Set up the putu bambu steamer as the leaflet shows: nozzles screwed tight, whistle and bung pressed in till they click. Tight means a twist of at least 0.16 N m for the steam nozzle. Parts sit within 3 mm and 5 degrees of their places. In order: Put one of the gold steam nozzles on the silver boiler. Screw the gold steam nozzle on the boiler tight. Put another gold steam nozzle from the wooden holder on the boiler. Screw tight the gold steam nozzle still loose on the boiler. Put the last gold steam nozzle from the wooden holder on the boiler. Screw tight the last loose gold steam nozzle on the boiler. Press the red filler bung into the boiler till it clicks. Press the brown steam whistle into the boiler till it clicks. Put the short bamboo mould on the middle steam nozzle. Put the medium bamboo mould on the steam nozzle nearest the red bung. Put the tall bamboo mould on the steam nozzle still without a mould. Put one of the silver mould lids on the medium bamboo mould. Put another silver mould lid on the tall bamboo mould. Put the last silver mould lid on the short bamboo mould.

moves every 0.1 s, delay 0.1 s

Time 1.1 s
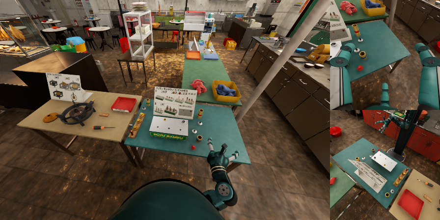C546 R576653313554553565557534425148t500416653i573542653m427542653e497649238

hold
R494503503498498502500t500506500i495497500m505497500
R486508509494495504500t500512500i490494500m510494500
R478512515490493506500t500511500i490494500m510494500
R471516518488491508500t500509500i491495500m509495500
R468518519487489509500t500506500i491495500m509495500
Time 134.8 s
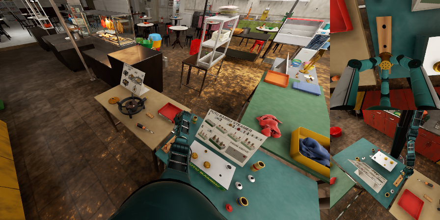C546 R526690379500600500523500403025t500481651i519511651m481511651e513625298

R500483500i484489491m515490492e500477501
R500489500i484489491m515490492e500483501
Ri484489491m515490492
Ri484489491m515490492
Ri484489491m515490492
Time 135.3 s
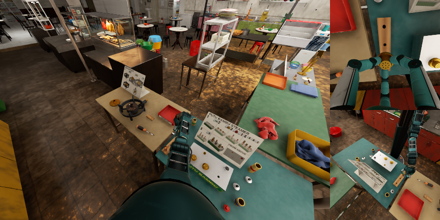C546 R526692378500600500523500403025t500481651i519511651m481511651e513623298

Ri485489491m515490492
Ri485489491m515490492
R501499497501499500500i485489491m515490492
R507498489505497499500i485489491m515490492
R514499479509494498500i485489491m515490492
R521499470512492496500i485489492m515490492
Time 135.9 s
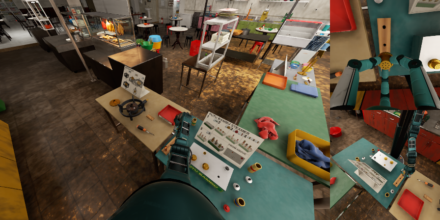C546 R527692377501600503525503403025t500481651i519511651m481511651e513626294

R524499465514491494500i485489492m515490492
R527500461513490492500i485489491m515490492
R529501459511490492500i485489491m515490492
R531501458507490492500i485489491m515490492
R531501458503490492500i485489491m515490492
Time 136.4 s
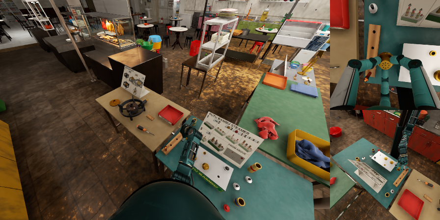C546 R540692359509596527542520412025t500481651i519511651m481511651e513642269

R532501458499491492500i485489492m515490492
R532501458497492493500i485489492m515490492
R532501457495493494500i485489491m515490492
R532501457495493494500i485488491m515490492
R532501458494493495500i485488491m515490492
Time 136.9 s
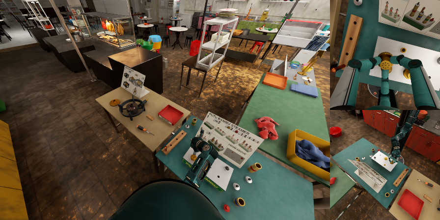C546 R557692336517594529559514420025t500481651i519511651m481511651e513646256

R532501458493494496500i485488491m515490492
R533500458491494498500i485488491m515490492
R533501458490494500500i485488491m515490492
R534503458488494504500i485488491m515490492
R534505459486494508500i485488491m515490492
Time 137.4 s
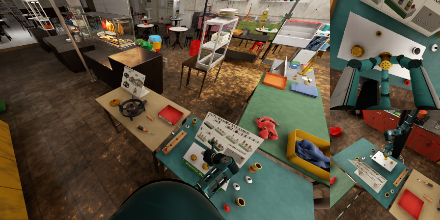C546 R574693313519596520569501427025t500481651i519511651m481511651e520645253

R533509461486494511500i485488491m515490492
R529512466488495511500i485488491m515490492
R520515476492497508500i485488491m515490492
R510514487496498505500i485488491m515490492
R503508495498499502500i485488491m515490492
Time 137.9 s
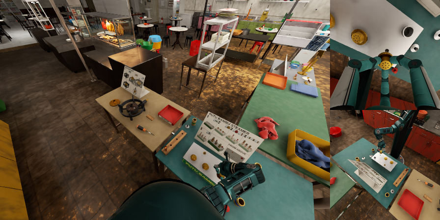C546 R588699294502600502576500434025t500481651i519511651m481511651e540636256

Ri485488491m515490492
Ri485488491m515490492
R500500500i485488491m515490492
Ri485488491m515489492
Ri485488491m515489492
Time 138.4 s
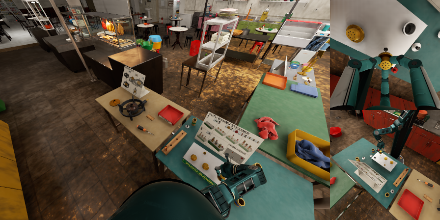C546 R590701292500600500576500435025t500481651i519511651m481511651e543634257

Ri485488491m515489492
Ri485488491m514489492
R500501502i485488491m514489492
R501507508i485487491m514489492
R502512511i485487491m514489492
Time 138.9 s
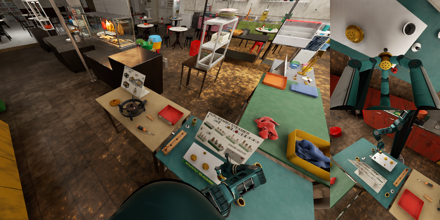C546 R590702293500600500576500435025t500481651i519511651m481511651e543634257

R502513508500500501500i485487491m514489492
R501511503i485487491m514489492
R500508500i485487491m514489492
R500505499i486487491m514489492
R500504500i486487491m514489492
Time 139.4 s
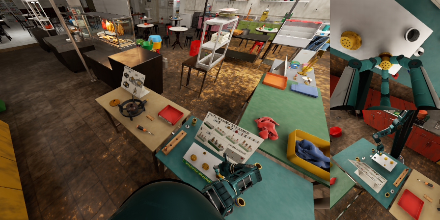C546 R590708296499600500576501435025t500481651i519511651m481511651e546631260

R500503500i486487491m514489492
R500503500i486487491m514489492
R500503500i486487491m514489492
Ri486487491m514489492
Ri486487491m514489492
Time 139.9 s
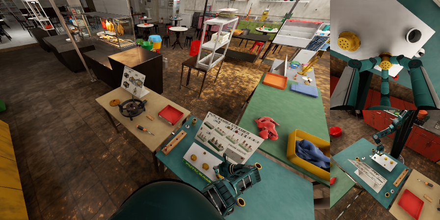C546 R591710296499600500576501435025t500481651i519511651m482511651e547630260

Ri486487491m514489492
Ri486487491m514489492
Ri486487491m514489492
Ri486487491m514489492
R500500499500507500500i486487491m514489492
R500499499500527499500i486487491m514489492
R500498499500546499500i486487491m514489492
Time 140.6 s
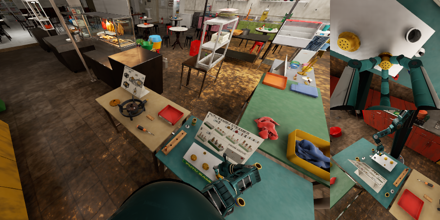C546 R591710296499600500574500432025t500480651i519511651m482511651e547631259

R500497499500555499500i486487491m514489492
R500498499500556500500i486486491m514489492
R500498498500556500500i486486491m513489492
R499498498500556499500i486486491m513489492
R499498498500554499500t500512494i486486491m513489492
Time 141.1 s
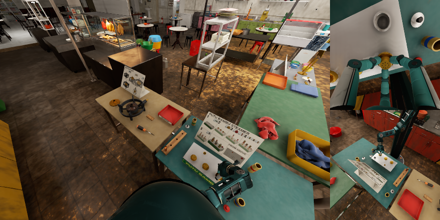C546 R591710296499600499489499401025t500480651i519511651m482511651e529642252

R499498498501549499500i486486492m513489493
R499497499501530499500i486486492m513489493
R499497499500511499500i487486492m513489493
Ri486486491m513489492
R499497499500501499500i487486491m513489492
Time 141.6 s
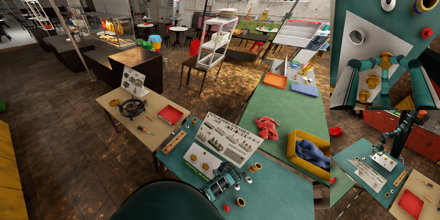C546 R591710296499600500430500428025t500480651i519511651m481511651e521645251

Ri487486491m513489492
Rt500513494i487486491m513489492
R499499499i487486491m513489492
Ri487486491m513489492
Ri487486491m513489492
Ri487486491m513489492
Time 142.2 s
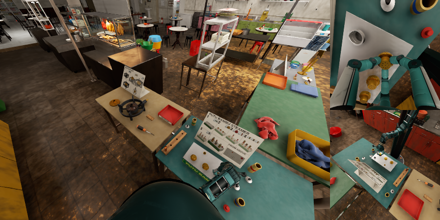C546 R591710296500600501430500429025t500480651i519511651m482511651e521645251

R499499500i487486491m513489492
Ri487486492m513489493
Ri487486492m513489493
Ri487486491m513489493
Ri487486491m513489493
Ri487486491m513489493
Ri487486492m513489493
Ri487486492m513489493
Ri487486492m512489493
Rt500507497i492492496m507494497
R499498499500498500500t500501500i499499500m501499500
R498498499499488501500t500499500i501500500m499500500
R499499500497469502500t500499500i501501500m499501500
R499500501494453503500t500499499i502501499m498501499
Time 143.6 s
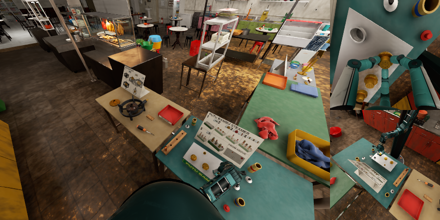C546 R591710296499600499440499420029t500478652i520512652m481511652e521645251

R500501504490447503500t500499499i502501499m497502500
R499502506486445502500t500495499i504503500m496502500
R497502506484445499500t500494500i505503501m496502501
R495502504487445497500t500494501
R495500500493445498500i501501501m498501501
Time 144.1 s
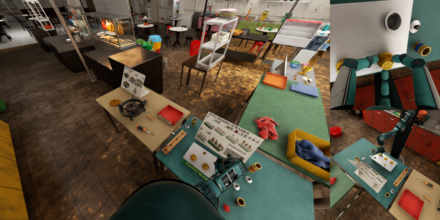C546 R589711297508597478532476408039t500472651i525514652m476514652e534638260

R496499497498445499500t500499501
R497499495500445500500
R498500495500445500500
R500500496500445500500
R500500496499445500500
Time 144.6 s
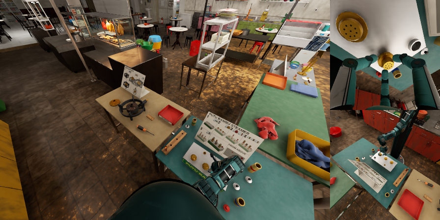C546 R589710296528596494594472480042t500470653i526515653m475514653e534638262

R501500496499445500500
R502500496500445500500
R503500496500445500500
R503500496499445500500
R504500498499445500500
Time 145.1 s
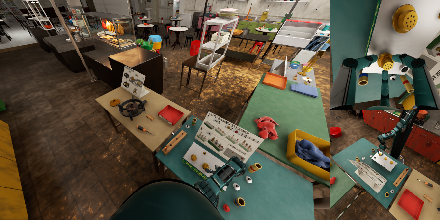C546 R589711294520596521566472570042t500470653i526515653m475514653e534638261

R504500499499444500500
R504500500500444500500
R504499500500445500500
R505499501500445500500
R504500502500445499500
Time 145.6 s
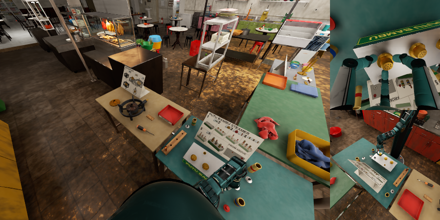C546 R591710294492596527474472592042t500470653i526515653m475514653e535637261

R503500503500445499500
R502500504500445499500
R502500505500445500500
R501500505500445500500
R501500505500445499500
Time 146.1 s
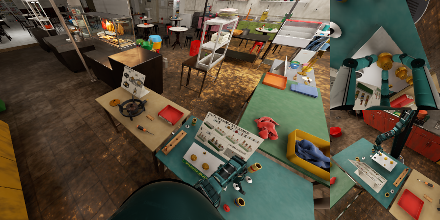C546 R592710295473596508408471526042t500470653i526515653m475514653e536636262

R501500504500453499500
R500500502500474499500
hold
R499500499
hold
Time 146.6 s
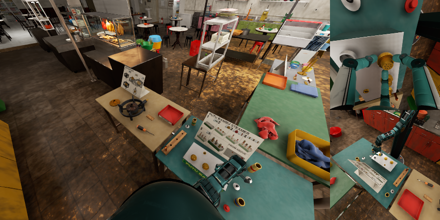C546 R593710296474596493407473475042t500470653i526515653m475514653e536636263

hold
R500500499500501500500t500502500i498499500m502499500
R500500499500502500500t500505500i495497500m504497500
R500500500500504501500t500505500
R500500499500508500500t500501500i499499500m501499500
R500500497500527500500t500504498i496497498m505497498
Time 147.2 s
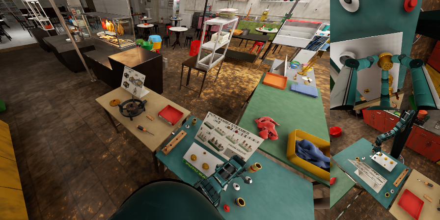C546 R593710296473596494407472478035t500474653i522513653m478513653e537636262

R499500495500547500500t500507497i491495496m509495496
R498500494500557500500
R497500495500559500500t500507497i491495496m510494495
R496500495500560500500t500508497i491495496m511493495
R495500496500559501500i490494495m512493494
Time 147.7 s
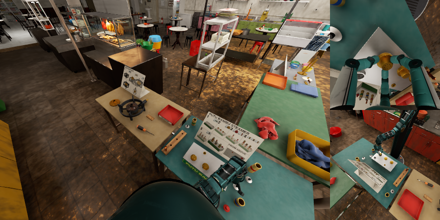C546 R592710295477596516419472552032t500475652i520512652m479512652e535637261

R495500497500559501500
R494500498500559501500
R494500500500559501500
R494500501500559501500
R494500502500559501500
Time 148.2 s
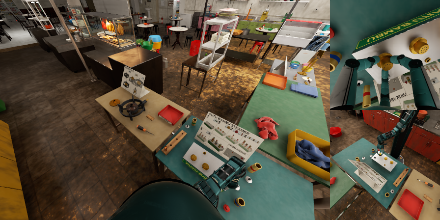C546 R590711294504596528510472595031t500476651i520512652m479512652e534638261

R495500502500559501500
R496500503500559501500
R496500504501559500500
R497500505501559500500
R499500505501559500500
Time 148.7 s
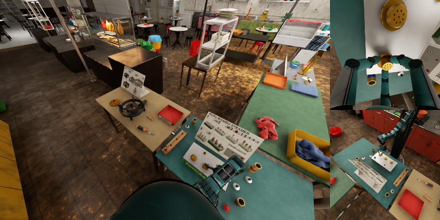C546 R589711295526596509589472535031t500477651i520512652m479512652e534637262

R500500505501559500500
R501500505501560500500
R503500505501560499500t500505498i488495495m512493494
R504500504501560499500t500505498m511494495
R505500503501560499500
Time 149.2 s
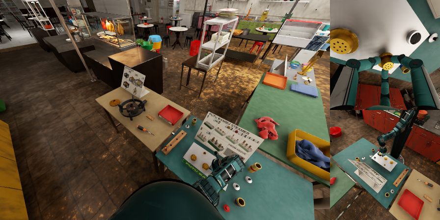C546 R589711297520596481573472437029t500479650i521512652m480512652e535636262

R506500502501560499500
R506500500500559499500
R506500499500560499500
R505500497500560498500
R504500496500555498500
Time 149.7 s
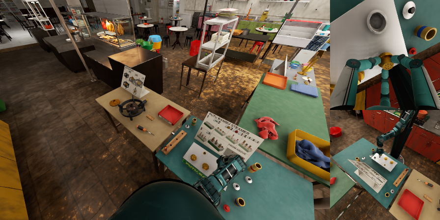C546 R591711298491596473477472407029t500480650i521512652m480512652e537636263

R503500497500535499500
R501500499499514499500
R500500499
hold
R499500500500500500500
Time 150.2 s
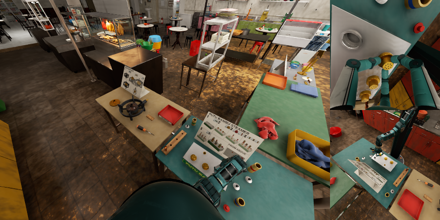C546 R592711297480596481432472432028t500480650i521512652m480512652e537636263

hold
hold
hold
R499500500499498499500t500503499
R499500499499496499500t500501500i491495496m508496497
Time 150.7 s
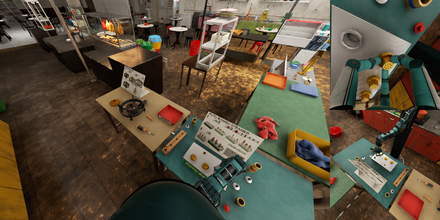C546 R592711298479596481432472432028t500480650i522512652m480511652e536636263

R499500500499491499500t500496501i497499498m501499499
R498500500500484500500t500491502i503502500m496503500
R497500500500466500500t500491503i504502501m494503501
R496500501500450500500t500492502m494503501
R496500501500443499500t500495502m497502501
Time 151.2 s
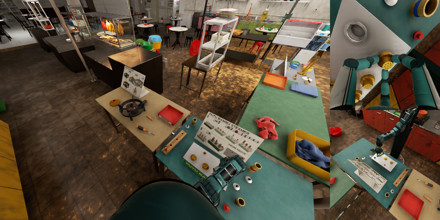C546 R591711297486596476454472416037t500473652i524514652m477513652e536636263

R496500501500441500500t500499500
R496500500500441500500t500501500
R496499499500441500500
R496500497500442500500
R497500496500442501500
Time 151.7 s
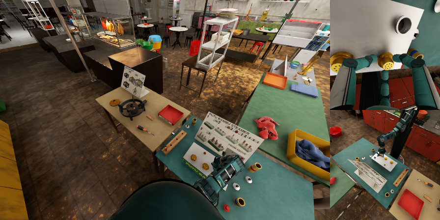C546 R589711297515596476553472420043t500470653i526515653m474515653e535637262

R498500495500442501500
R499500495500441500500
R500500495500441500500
R501500495499442500500
R502500495499442500500
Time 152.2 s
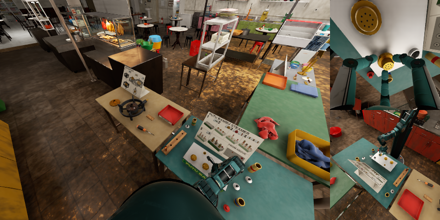C546 R589711295528596503596472509042t500470653i526515653m474515653e534638261

R502500496499441500500
R504500497500441500500
R505500498500441500500
R505499499499441500500
R504499500499442500500
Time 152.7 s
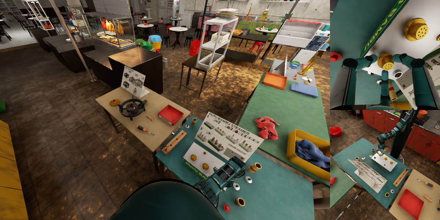C546 R590711294511596526536472589042t500470653i526515653m474515653e535637261

R504500501500442500500
R504500502500441500500
R504500503500441499500
R503500504500442499500
R502500504500442499500
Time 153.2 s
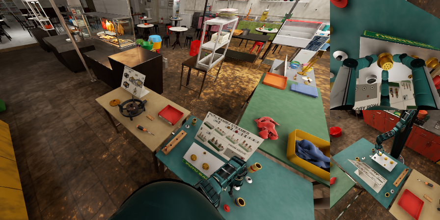C546 R592711294482596522438472573042t500470653i526515653m474515653e536636262

R502500505500441499500
R501500505500441500500
R500499505500446500500
R500500502501466499500
R500500500501487499500
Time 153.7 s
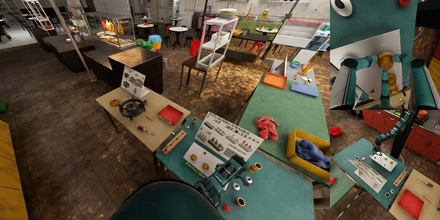C546 R592711296472596494406472482042t500470653i526515653m474515653e537636263

hold
hold
R500500500500502500500t500503500i497498500m503499500
R500500500500503500500t500505500i495497500m504497500
R500500500500503500500t500505500
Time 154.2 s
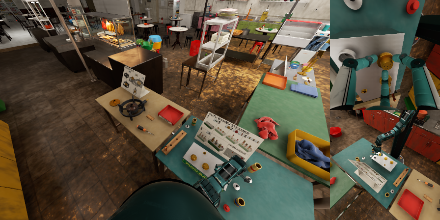C546 R593711296474596492408473471042t500471653i525515653m475515653e536636262

R500500499500508500500t500501499i498499499m501499499
R499500497500527501500t500504498i495497497m504498498
R499501495500548501500t500504498i494496497m505497498
R499501494500558500500t500505499
R497500494499560500500t500505499i494496498m506496498
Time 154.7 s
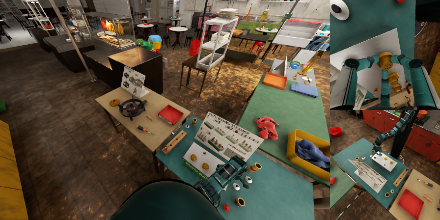C546 R592711296472596503404472509033t500475652i521512652m479512652e536636262

R496500495499560500500t500506498i493496497m508496497
R496501496499559500500t500507498i492495497m509495496
R495501497500559501500t500507497i491495496m511494495
R494501498500560501500t500507497i489494495m512493494
R494501500500560501500
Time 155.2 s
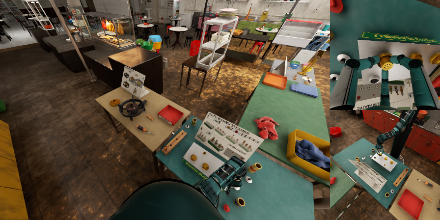C546 R591711294491596526465472589031t500477652i520512652m479512652e535637261

R494500501500559501500
R494500502500559501500t500506498m511494495
R495500503500559501500
R496500504501559500500
R496501504501559500500
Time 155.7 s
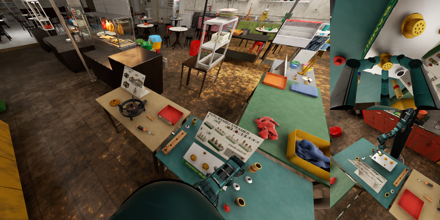C546 R589711294519596520564473572029t500479650i520512652m479512652e534637262

R498501505501560500500
R499500506501560500500
R501500506501560500500
R502501505501560500500
R503501504501560500500
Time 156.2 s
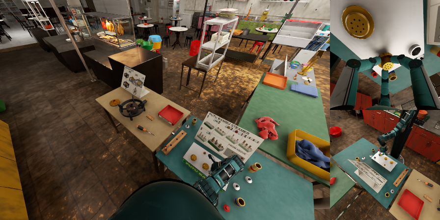C546 R589711296527596491593472475028t500480650i521512652m479512651e535637262

R504501504501560499500
R505501502501560499500
R505501501501560499500m510494496
R505501500500560499500
R505501499500560499500
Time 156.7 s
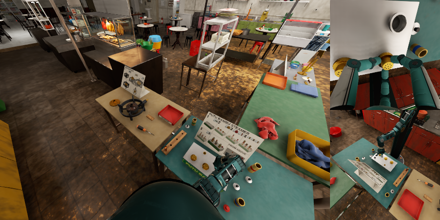C546 R590711298504596473520472406028t500481650i521512652m480512651e536636263

R505501497500560499500
R504501496500557499500
R502501497499536498500
R500501499499513498500
R499501499499502499500
